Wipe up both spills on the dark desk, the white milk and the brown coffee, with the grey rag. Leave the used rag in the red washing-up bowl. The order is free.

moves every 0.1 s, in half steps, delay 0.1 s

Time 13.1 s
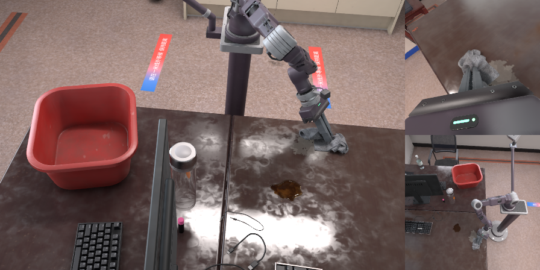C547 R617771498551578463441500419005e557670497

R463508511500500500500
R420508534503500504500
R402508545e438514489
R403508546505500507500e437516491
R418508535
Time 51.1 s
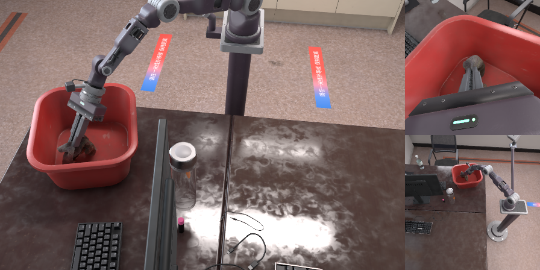C547 R403752472462579451421500562005e474663528

R501536498
R503514499
hold
hold
R500500500
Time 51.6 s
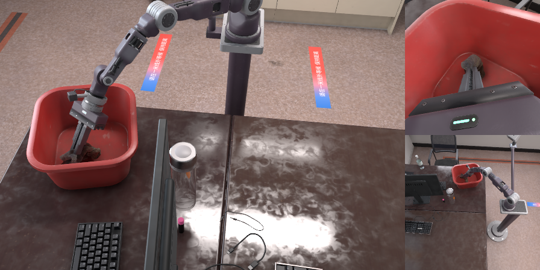C547 R403759472462578451421500562005e473670528

R500500500501500498540
R500500500501500498540
R500500500500500500540
R500500500500500500540
R500500500500502500540
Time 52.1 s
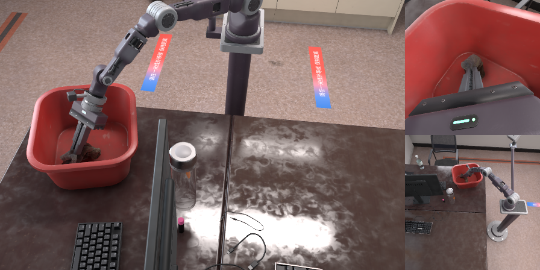C547 R403759472462579451421500562012e473670528

R500500500500502500540
R500500500500500500523
R500500500
R502490501500500500503
R504470504
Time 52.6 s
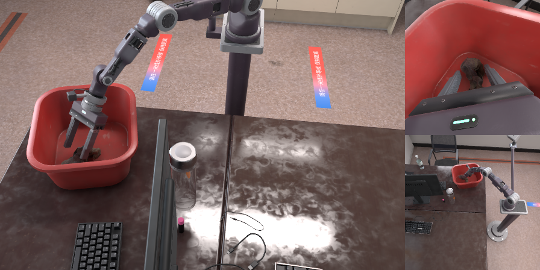C547 R403758472462579451422500562070e473669528

R507444508499500502505
R509422513
R511410514500500500506
R511402514500500500500
R511404514500500500505
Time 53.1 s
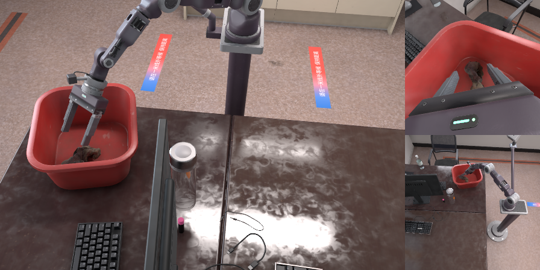C547 R406740475461578451422500562081e477652531

R511406514
R509422513500500500500
R507440508
R505462507
hold
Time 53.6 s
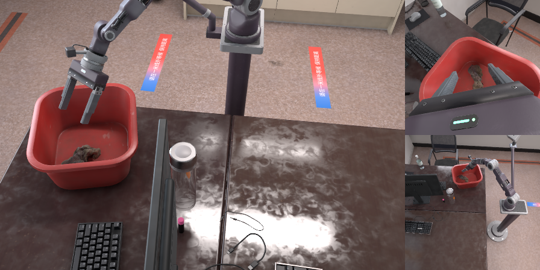C547 R408722478461578451422500562086e482639535

R500496500500500500503
hold
hold
hold
hold
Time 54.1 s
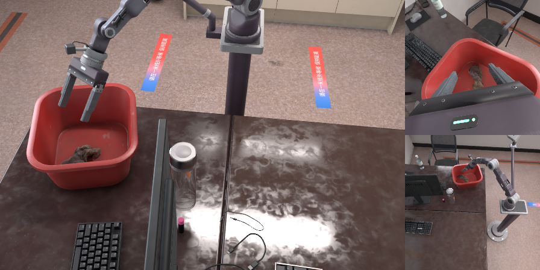C547 R408721478461578451422500562089e482639535

hold
hold
hold
hold
hold
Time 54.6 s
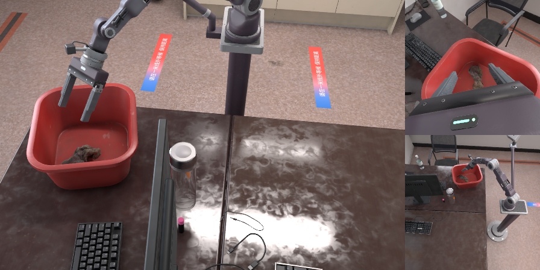C547 R408721478461578451422500562089e482639535

hold
hold
hold
hold
hold
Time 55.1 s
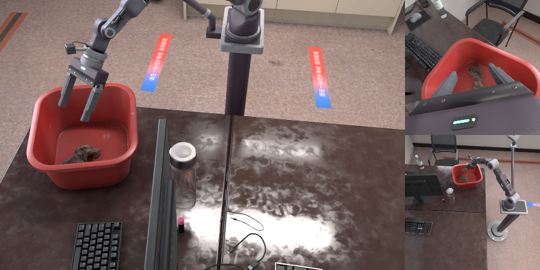C547 R408721478461578451422500562089e482639535

hold
hold
hold
hold
hold
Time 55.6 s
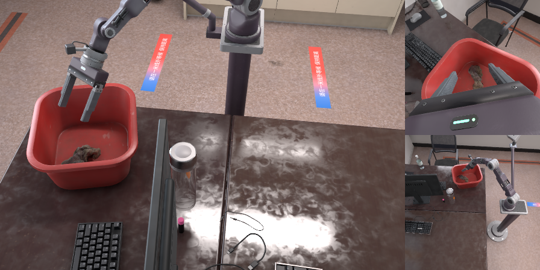C547 R408721478461578451422500562089e482639535

done
